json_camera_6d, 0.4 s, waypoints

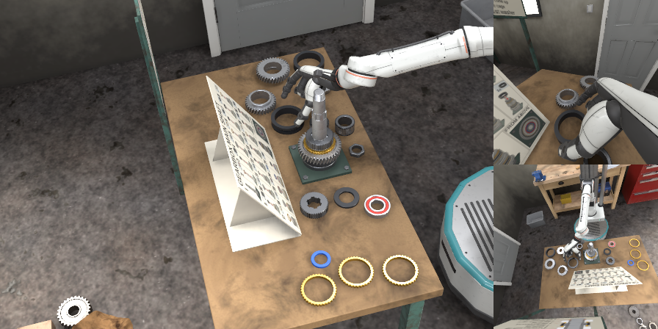R 138 -176 2056, -48 69 55, -28 -71 65, 73, tips 21 3 177, 20 130 178, 9 64 89, -14 61 80, -31 59 72. Camera 1510, -9 -66 -75
{"arm": {"position": [0.138, -0.176, 2.056], "rotation": [-0.833, -0.157, -0.531, -0.278, -0.711, 0.646], "gripper": 0.073, "thumb": [0.021, 0.003, 0.177], "index": [0.020, 0.130, 0.178], "middle": [0.009, 0.064, 0.089], "ring": [-0.014, 0.061, 0.080], "little": [-0.031, 0.059, 0.072]}}

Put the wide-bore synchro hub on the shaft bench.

{"arm": {"position": [0.196, -0.192, 1.954], "rotation": [-0.737, 0.001, -0.675, -0.537, -0.608, 0.585], "gripper": 0.073, "thumb": [0.021, 0.002, 0.177], "index": [0.021, 0.131, 0.178], "middle": [0.009, 0.062, 0.105], "ring": [-0.014, 0.058, 0.090], "little": [-0.030, 0.056, 0.081]}}
